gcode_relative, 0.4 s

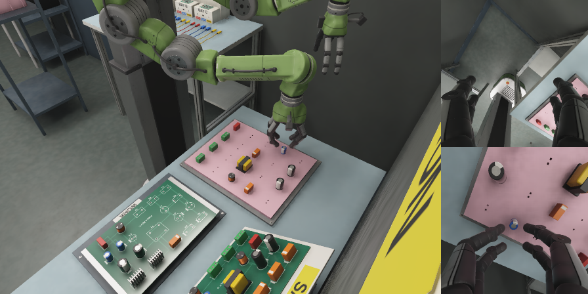R 512 30 39, 0 0 -100, -83 -55 0, 30, tips 19 -23 146, 18 23 147, -18 22 147, -18 -22 147. L 472 295 191, 0 0 -100, 64 -77 0, 126, tips 18 74 147, 18 -74 147, -18 -74 147, -18 74 147. Base. Camera 829 -576 682, -49 50 -71, 73 68 -3

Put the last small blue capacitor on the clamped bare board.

T1 G91 G1 X0.1 Y0.0 Z-12.8 A0.0 B0.0 C0.0 S29.3
